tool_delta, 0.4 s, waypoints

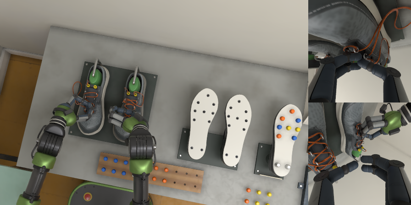R -162 1274 146, -68 47 56, -67 -71 -21, 5, tips 0 -11 130, 12 11 131, -12 10 131. L -275 1355 177, 66 59 46, -52 -7 85, 0, tips 0 4 129, 12 -4 132, -12 -3 131. Base. Camera 1452, -1 99 13, 100 1 0

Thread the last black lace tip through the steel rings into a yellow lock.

R479498452474468562501t500501500i500500500m500500500 L479480501518484497500t500496498i500504497m500503498 B500500500
